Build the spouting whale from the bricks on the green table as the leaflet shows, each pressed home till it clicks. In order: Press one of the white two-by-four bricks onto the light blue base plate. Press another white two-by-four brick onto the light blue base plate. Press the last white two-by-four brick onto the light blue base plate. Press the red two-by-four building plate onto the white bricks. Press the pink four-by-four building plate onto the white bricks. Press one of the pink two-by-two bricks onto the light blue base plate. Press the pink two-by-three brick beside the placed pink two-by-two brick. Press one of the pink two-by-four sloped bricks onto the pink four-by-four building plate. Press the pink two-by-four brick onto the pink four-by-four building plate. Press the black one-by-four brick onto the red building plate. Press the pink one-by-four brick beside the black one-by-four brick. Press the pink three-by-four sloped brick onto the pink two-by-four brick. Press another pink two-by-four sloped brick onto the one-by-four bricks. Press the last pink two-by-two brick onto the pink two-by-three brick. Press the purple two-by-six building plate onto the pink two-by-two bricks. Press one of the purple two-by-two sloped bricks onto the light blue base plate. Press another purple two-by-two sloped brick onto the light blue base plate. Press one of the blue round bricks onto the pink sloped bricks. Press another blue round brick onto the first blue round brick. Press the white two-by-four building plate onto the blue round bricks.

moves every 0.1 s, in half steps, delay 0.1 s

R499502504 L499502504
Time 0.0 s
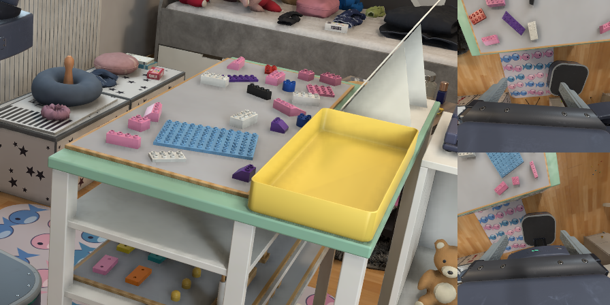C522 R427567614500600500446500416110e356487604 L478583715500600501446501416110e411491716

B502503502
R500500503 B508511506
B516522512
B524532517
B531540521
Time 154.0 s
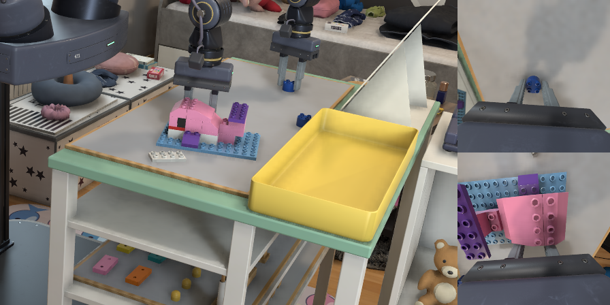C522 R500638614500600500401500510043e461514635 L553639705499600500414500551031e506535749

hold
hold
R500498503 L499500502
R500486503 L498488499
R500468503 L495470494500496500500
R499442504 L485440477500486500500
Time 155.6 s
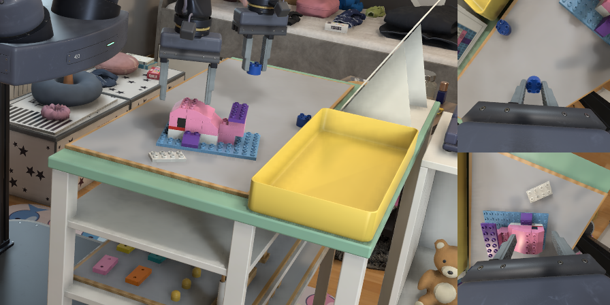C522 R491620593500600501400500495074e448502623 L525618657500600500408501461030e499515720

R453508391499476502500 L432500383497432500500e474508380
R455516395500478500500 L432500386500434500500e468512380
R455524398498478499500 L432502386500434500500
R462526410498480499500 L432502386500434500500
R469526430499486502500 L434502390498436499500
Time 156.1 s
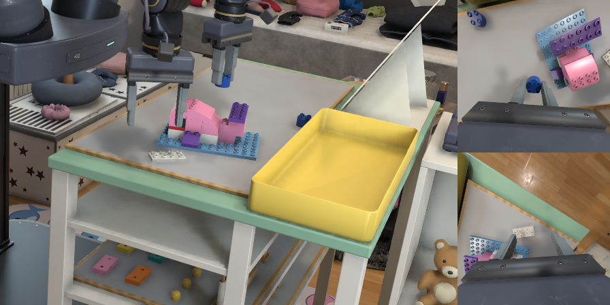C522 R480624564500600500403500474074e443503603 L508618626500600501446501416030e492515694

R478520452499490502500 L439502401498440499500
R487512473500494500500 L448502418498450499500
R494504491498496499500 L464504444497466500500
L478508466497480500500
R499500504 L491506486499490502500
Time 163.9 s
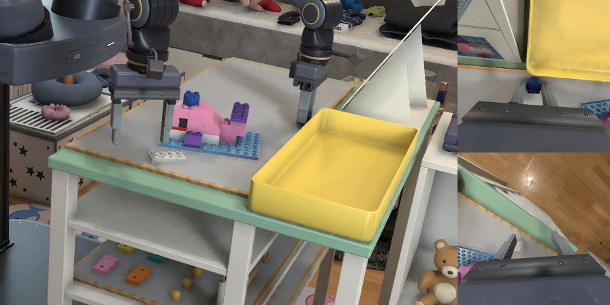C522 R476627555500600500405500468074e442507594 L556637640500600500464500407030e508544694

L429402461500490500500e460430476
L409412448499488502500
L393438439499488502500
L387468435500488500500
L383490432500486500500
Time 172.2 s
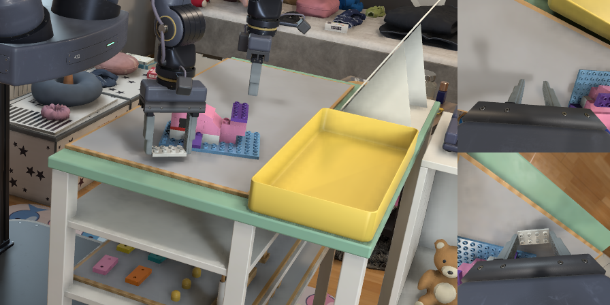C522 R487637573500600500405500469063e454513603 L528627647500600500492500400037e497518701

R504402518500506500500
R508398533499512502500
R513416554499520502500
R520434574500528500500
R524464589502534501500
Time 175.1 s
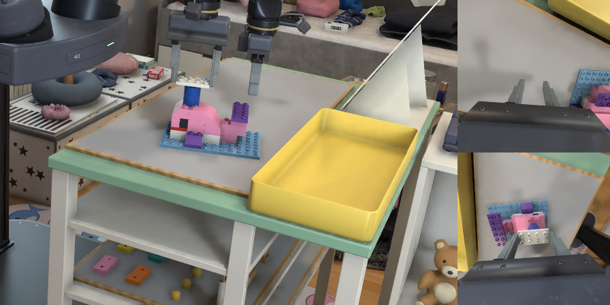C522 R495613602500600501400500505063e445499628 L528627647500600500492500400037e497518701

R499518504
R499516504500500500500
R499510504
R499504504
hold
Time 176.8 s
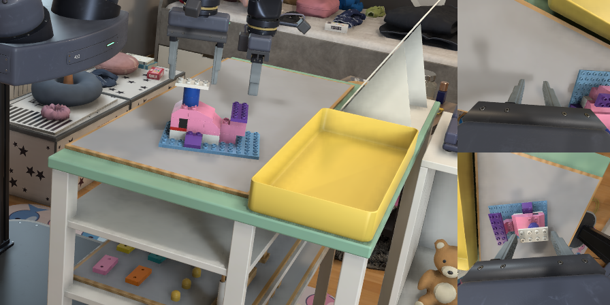C522 R495610602500600500400500505070e443498628 L528627647500600500492500400037e497518701

R451454486e444468474
R428474480
R410492474
R400498471
R394500469
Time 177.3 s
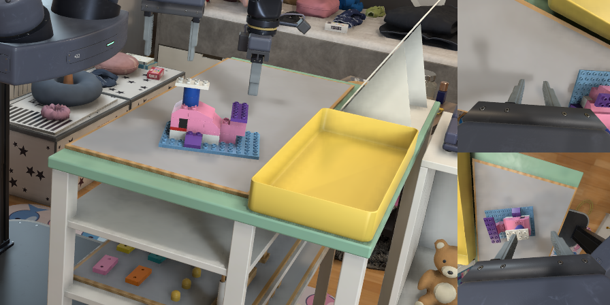C522 R480600597501600500400501505070e428489625 L528627647500600500492500400037e497518701

R401500473
R418500477
R439500485
R459500492
R477500498
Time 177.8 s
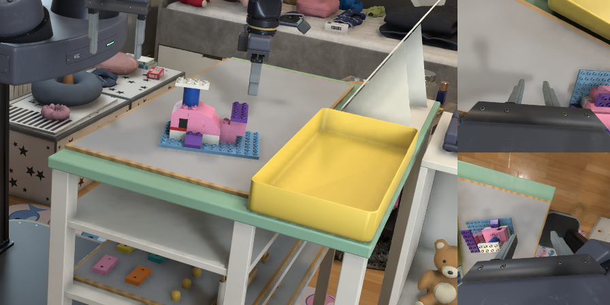C522 R457600590501600501400501505070e410485617 L527627647500600500492500400037e497518701

hold
hold
hold
hold
hold
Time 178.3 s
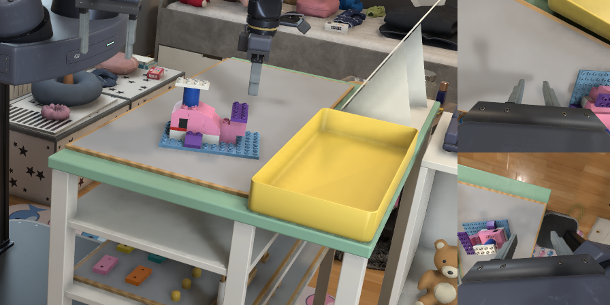C522 R455600589500600500400500505070e407484616 L528627647500600500492500400037e497518701

R499498504
hold
hold
hold
hold
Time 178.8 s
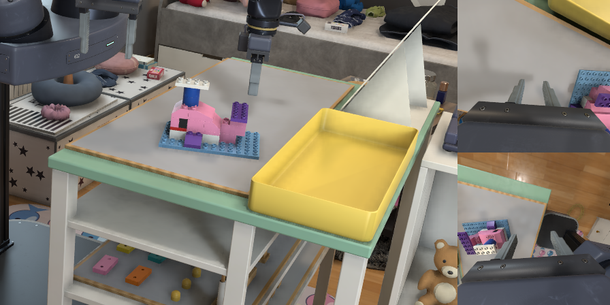C522 R455600589500600500400500505070e407484616 L528627647500600500492500400037e497518701

done
